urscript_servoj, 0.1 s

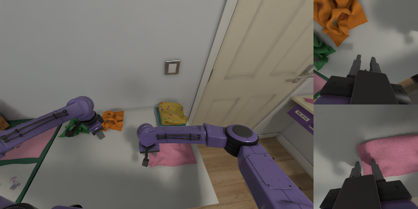R joints 76 8 82 97 -75 -101 112, 376 65 813, 1 -4 -100, 18 -98 4, 33. L joints 79 82 96 123 -61 -105 34, 410 334 913, 0 0 -100, -63 -77 0, 30. Torso joints 737. Base. Head 6 46. Camera 129 8 1454, 69 7 -72, 10 -100 0
servoj([1.3218, 0.1401, 1.4280, 1.6904, -1.3023, -1.7678, 1.9545]) # right
rq_move(166) # right
servoj([1.3812, 1.4343, 1.6741, 2.1428, -1.0603, -1.8291, 0.6004]) # left
rq_move(175) # left
set_torso([0.737])
set_base([0.000, 0.000, 0.0000])
set_head([0.0997, 0.7988])

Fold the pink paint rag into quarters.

servoj([1.3165, 0.1477, 1.4264, 1.6932, -1.3096, -1.7608, 1.9473]) # right
servoj([1.3817, 1.4330, 1.6745, 2.1408, -1.0586, -1.8305, 0.6003]) # left
set_base([0.000, 0.000, -0.0001])
